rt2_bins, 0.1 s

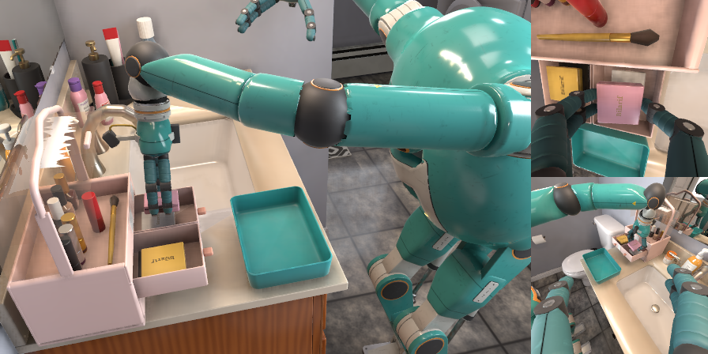R 372 -160 312, 49 73 -49, 85 -51 9, 126, tips 0 -75 146, 12 74 147, -12 74 147. L 645 87 120, 9 24 -97, 3 -97 -24, 56, tips 0 36 145, 12 -36 146, -12 -36 146. Camera 573 783 642, -14 -80 -59, -98 20 -5

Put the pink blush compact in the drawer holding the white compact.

0 128 128 128 128 128 128 0 128 128 128 128 128 128 128 128 128 130 128 124 128 131 127 173 128 128 128 128 128 128 128 128 128
